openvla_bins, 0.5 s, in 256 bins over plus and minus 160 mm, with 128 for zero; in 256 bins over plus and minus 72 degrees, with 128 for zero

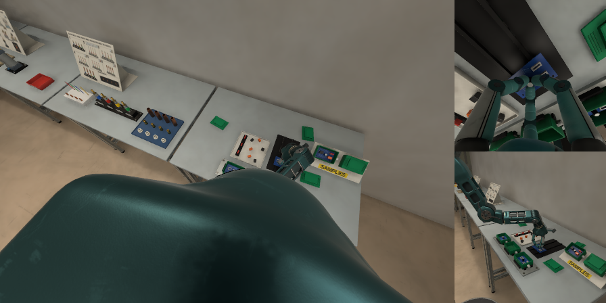R 327 59 877, 1 43 90, -6 90 -43, 8, tips 0 -12 152, 10 6 152, -11 7 152. Base. Camera 859, 0 -43 -90

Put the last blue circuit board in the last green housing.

90 142 90 128 128 128 0 128 128 128 128 128 128 128 128 128 128 128 128
